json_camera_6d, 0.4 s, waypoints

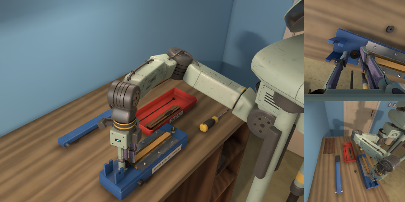R -82 185 951, -4 82 58, 38 -52 77, 33. Base. Camera 793, 4 -82 -57
{"arm": {"position": [-0.082, 0.185, 0.951], "rotation": [-0.926, -0.244, 0.288, 0.375, -0.523, 0.765], "gripper": 0.033}, "base": [0.000, 0.000, 0.000]}

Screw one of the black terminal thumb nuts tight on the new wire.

{"arm": {"position": [-0.081, 0.185, 0.951], "rotation": [-0.866, 0.258, -0.428, -0.498, -0.514, 0.698], "gripper": 0.020}, "base": [0.000, 0.000, 0.000]}
